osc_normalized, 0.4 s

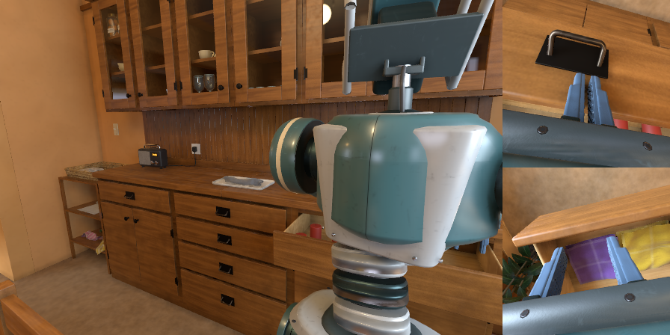R 456 -102 197, 0 0 -100, -23 97 0, 50. L 368 154 105, 45 10 -89, -22 97 -1, 6. Base. Camera -512 -141 599, 72 67 -20, 68 -74 -3

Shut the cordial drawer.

[0.000, 0.000, 0.000, 0.000, 0.000, 0.000, 0.09, 0.158, 0.040, -0.005, 0.026, -0.105, 0.011, 0.85, 0.000, 0.000, 0.000]
